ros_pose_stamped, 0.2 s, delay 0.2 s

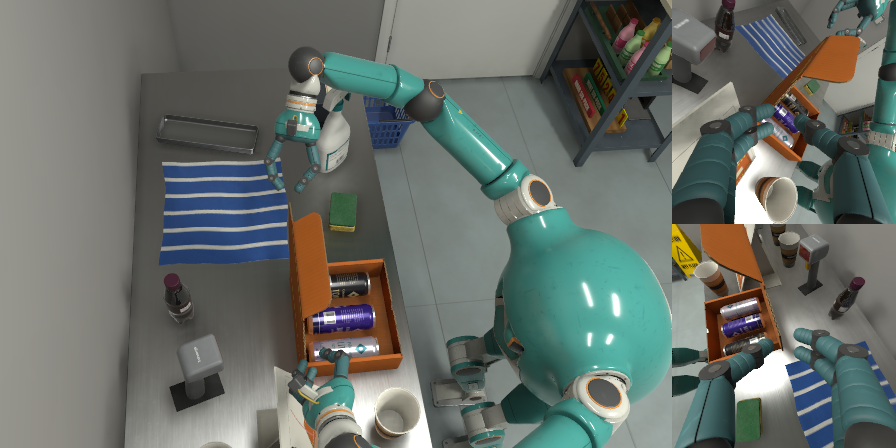R 621 -247 282, 21 69 -69, 96 -28 0, 22, tips 0 -20 145, 12 19 146, -12 19 146. L 611 131 286, 6 -81 -59, -75 -42 51, 21, tips 0 20 145, 12 -19 147, -12 -19 146. Base. Camera 698 478 1307, -13 -51 -85, -99 13 7
right_pose: {position: {x: 0.6211, y: -0.2466, z: 0.2824}, orientation: {x: -0.736, y: -0.551, z: -0.316, w: 0.234}}
right_gripper: {position: 0.0215}
right_thumb: {thumb_x: 0.0000, thumb_y: -0.0200, thumb_z: 0.1454}
right_index: {index_x: 0.0115, index_y: 0.0186, index_z: 0.1463}
right_middle: {middle_x: -0.0115, middle_y: 0.0186, middle_z: 0.1463}
left_pose: {position: {x: 0.6112, y: 0.1313, z: 0.2863}, orientation: {x: 0.817, y: -0.356, z: 0.210, w: 0.402}}
left_gripper: {position: 0.0211}
left_thumb: {thumb_x: 0.0000, thumb_y: 0.0195, thumb_z: 0.1451}
left_index: {index_x: 0.0115, index_y: -0.0186, index_z: 0.1467}
left_middle: {middle_x: -0.0115, middle_y: -0.0188, middle_z: 0.1464}
base: {forward: 0.0000, left: 0.0000, turn_left: 0.000}

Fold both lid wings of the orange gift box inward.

right_pose: {position: {x: 0.6210, y: -0.2467, z: 0.2824}, orientation: {x: -0.736, y: -0.551, z: -0.316, w: 0.234}}
right_gripper: {position: 0.0219}
right_thumb: {thumb_x: 0.0000, thumb_y: -0.0201, thumb_z: 0.1448}
right_index: {index_x: 0.0115, index_y: 0.0187, index_z: 0.1462}
right_middle: {middle_x: -0.0115, middle_y: 0.0187, middle_z: 0.1462}
left_pose: {position: {x: 0.6255, y: 0.1395, z: 0.2741}, orientation: {x: 0.746, y: -0.540, z: 0.298, w: 0.253}}
left_gripper: {position: 0.0213}
left_thumb: {thumb_x: 0.0000, thumb_y: 0.0198, thumb_z: 0.1452}
left_index: {index_x: 0.0115, index_y: -0.0185, index_z: 0.1462}
left_middle: {middle_x: -0.0115, middle_y: -0.0192, middle_z: 0.1465}
